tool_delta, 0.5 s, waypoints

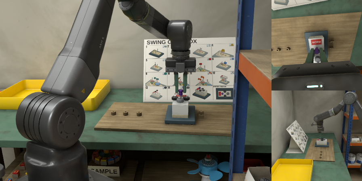R 158 352 1128, 0 100 0, 98 0 -18, 18. Base. Camera 467, -1 30 96, 100 4 0

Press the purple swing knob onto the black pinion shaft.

R500500500500500499482 B500500500
